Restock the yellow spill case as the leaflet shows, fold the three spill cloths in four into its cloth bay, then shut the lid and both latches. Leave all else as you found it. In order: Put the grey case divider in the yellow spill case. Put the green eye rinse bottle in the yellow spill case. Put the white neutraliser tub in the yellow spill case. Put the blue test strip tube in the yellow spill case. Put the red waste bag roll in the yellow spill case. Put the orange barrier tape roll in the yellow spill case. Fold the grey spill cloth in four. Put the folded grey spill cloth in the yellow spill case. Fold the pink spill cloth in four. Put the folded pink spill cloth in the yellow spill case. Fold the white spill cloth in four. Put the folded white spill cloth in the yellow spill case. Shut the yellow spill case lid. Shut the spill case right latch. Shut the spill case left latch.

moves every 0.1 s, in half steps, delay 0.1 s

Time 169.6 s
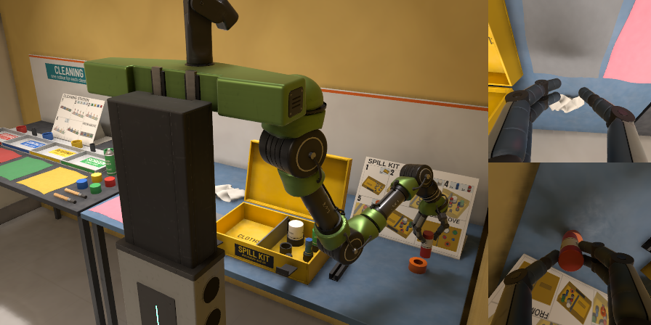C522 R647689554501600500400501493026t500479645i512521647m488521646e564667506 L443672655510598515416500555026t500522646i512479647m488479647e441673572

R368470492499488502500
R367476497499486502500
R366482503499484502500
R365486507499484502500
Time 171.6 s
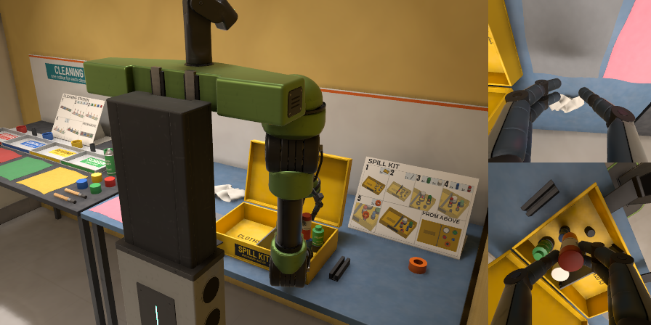C522 R549682575501600500411500454026t500478645i512521647m488521646e529677496 L443673655510598515416500555026t500522646i512479647m488479647e441673572

R425532571502502501500
R440540557502504501500
R462548538502506501500
R477554521502506501500
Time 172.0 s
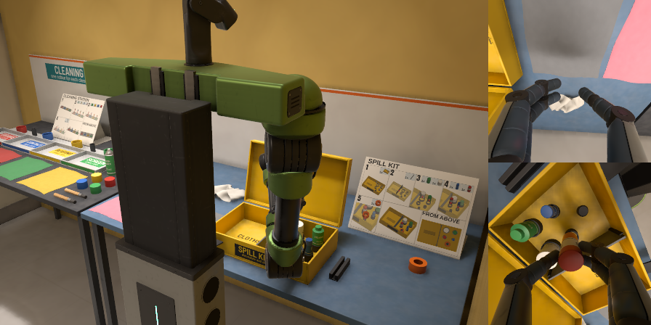C522 R539688585501600499411500455026t500478645i512521647m488521646e527676502 L443673655510598515416500555026t500522646i512479647m488479647e441673572

R490554508t500510497i500490497m500492498
R497550501502504501500t500508498i500491497m500493498
R501540498m500494498
R501528498i500492497
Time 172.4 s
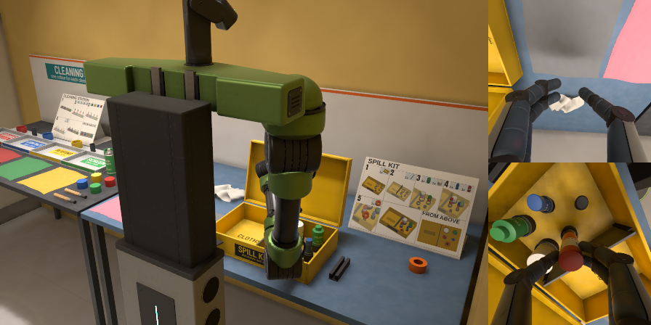C522 R538696586500600500410500457026t500478645i512521647m488521646e526676500 L443673655510598515416500555026t500522646i512479647m488479647e441673572

hold
R499506497
hold
hold
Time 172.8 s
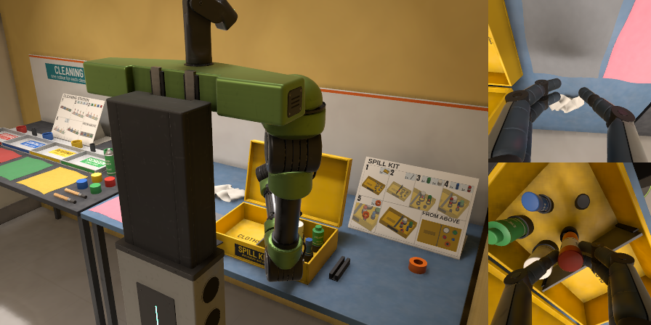C522 R538698586500600500410500457026t500478645i512521646m488521646e527676499 L443673655510598515416500555026t500522646i512479647m488479647e441673572

hold
hold
hold
R502500497
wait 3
R504498498
R504500498
hold
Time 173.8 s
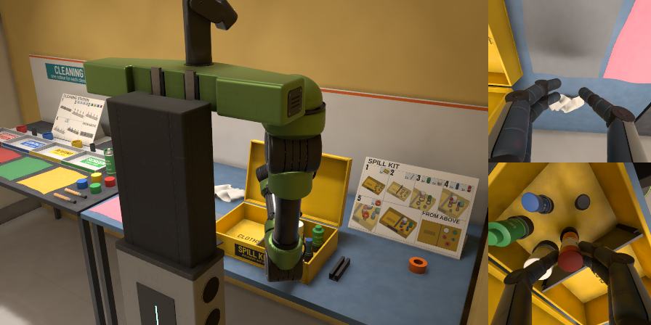C522 R538699586500600500410500457026t500478645i512521646m488521646e527676499 L443673655510598515416500555026t500522646i512479647m488479647e441673572

R503502499
R503508499
R503512499
R501518498
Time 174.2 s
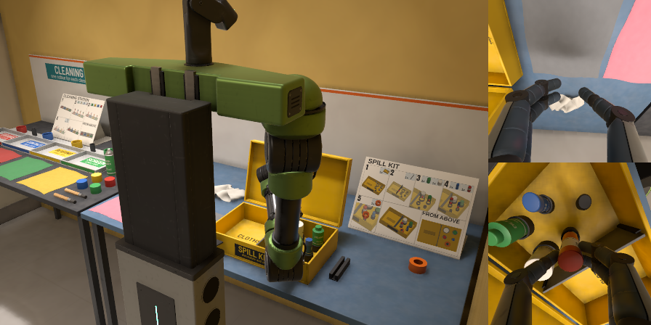C522 R539700586500600500410500457026t500478645i512521646m488521646e527676499 L443673655510598515416500555026t500522646i512479647m488479647e441673572

R501522498
R500524496
R500524496
R501522498
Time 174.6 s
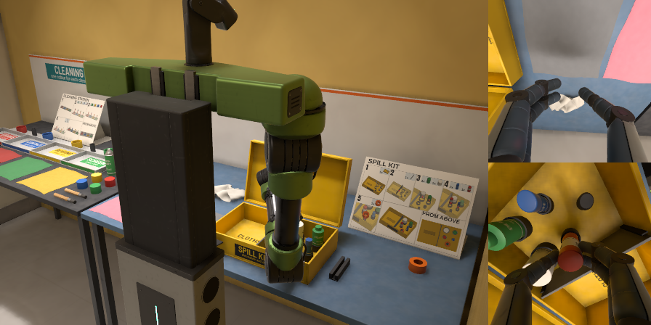C522 R539703586500600500410500457026t500478645i512521646m488521646e527677497 L443673655510598515416500555026t500522646i512479647m488479647e441673572

R501522498
R501518498
R501516498
R499512497
